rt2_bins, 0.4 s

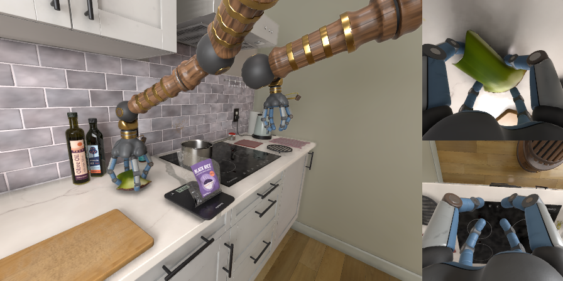R 648 -453 226, -16 -5 -99, 44 89 -12, 59, tips 0 -39 179, 38 0 178, 0 39 179, -39 0 179. L 812 259 27, 0 0 -100, 1 -100 0, 74, tips 0 46 179, 81 0 178, 0 -47 179, -82 0 179. Camera 26 403 391, 80 -55 -25, -56 -83 4

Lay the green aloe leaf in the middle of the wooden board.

0 127 128 128 128 128 128 179 128 128 128 128 128 128 128 128 128 128 128 128 95 148 165 128 128 128 175 128 133 130 136 128 129 127 120 131 120 128 129
